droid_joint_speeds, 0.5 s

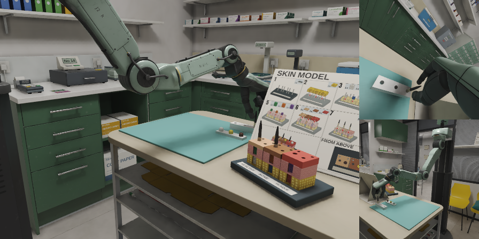R joints 14 27 78 -15 -65 3, 742 -212 87, -1 -22 -98, 94 -33 7, 12, tips 20 34 149, 21 78 150, 8 53 89, -13 48 80. Torso joints 746. Base. Camera -218 -681 347, 71 65 -27, 67 -74 1

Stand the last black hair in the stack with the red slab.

[0.00, -0.01, -0.04, -0.01, 0.05, 0.01, 0.99, 0.001, 0.011, 0.000, 0.002, -0.012, 0.000, 0.000, 0.000, 0.000, 0.000, 0.000, 0.000, 0.000, 0.000, 0.000, 0.000]
